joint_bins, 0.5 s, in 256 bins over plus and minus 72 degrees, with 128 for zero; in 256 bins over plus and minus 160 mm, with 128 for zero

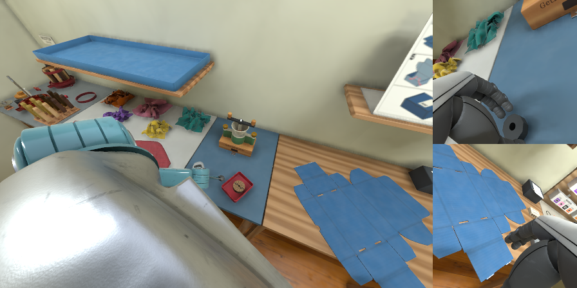R joints -13 42 9 116 36 -63 12, 385 -398 155, 0 0 -100, 100 0 0, 96, tips 15 -12 123, 21 106 124, 4 106 125. L joints -15 40 -29 113 -12 -87 107, 262 361 26, -1 0 -100, -44 -90 0, 42, tips 15 -18 124, 24 -75 125, 7 -75 125. Torso joints 446. Base. Head 47 50. Camera 83 56 698, 44 47 -77, 73 -68 0

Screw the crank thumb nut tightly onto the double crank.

128 128 128 128 128 128 128 255 128 128 128 128 128 128 128 128 128 128 127 128 126 127 129 128 67 128 125 128 128 134 128 128 134 128 128 128 128 128 128 128
